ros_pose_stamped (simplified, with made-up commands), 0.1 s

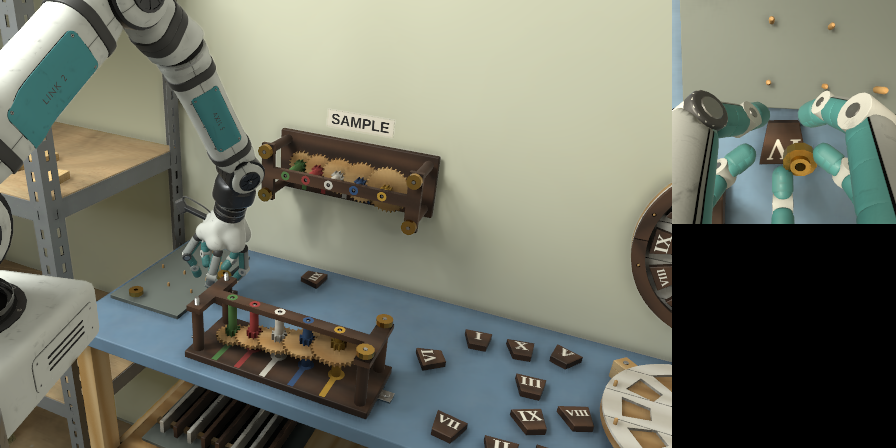R 599 -107 66, 13 27 -95, 45 -88 -18, 48, tips 0 -31 147, 30 -10 147, 20 25 146, -20 25 147, -30 -10 146. Base. Camera -422 -462 688, 90 10 -43, 14 -99 6
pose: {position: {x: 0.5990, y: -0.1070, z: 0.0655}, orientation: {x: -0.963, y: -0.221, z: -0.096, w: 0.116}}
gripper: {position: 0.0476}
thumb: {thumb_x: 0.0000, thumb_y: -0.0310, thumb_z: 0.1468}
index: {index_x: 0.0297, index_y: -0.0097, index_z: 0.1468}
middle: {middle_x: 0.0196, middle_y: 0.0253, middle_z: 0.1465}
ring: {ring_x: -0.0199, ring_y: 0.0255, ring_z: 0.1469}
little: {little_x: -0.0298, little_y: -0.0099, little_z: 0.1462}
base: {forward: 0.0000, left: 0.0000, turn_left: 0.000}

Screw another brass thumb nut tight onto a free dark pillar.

pose: {position: {x: 0.6093, y: -0.1213, z: 0.0671}, orientation: {x: -0.965, y: -0.162, z: -0.125, w: 0.161}}
gripper: {position: 0.0329}
index: {index_x: 0.0293, index_y: -0.0098, index_z: 0.1470}
middle: {middle_x: 0.0118, middle_y: 0.0236, middle_z: 0.1446}
ring: {ring_x: -0.0109, ring_y: 0.0245, ring_z: 0.1449}
little: {little_x: -0.0299, little_y: -0.0100, little_z: 0.1462}
base: {forward: -0.0001, left: 0.0002, turn_left: 0.000}
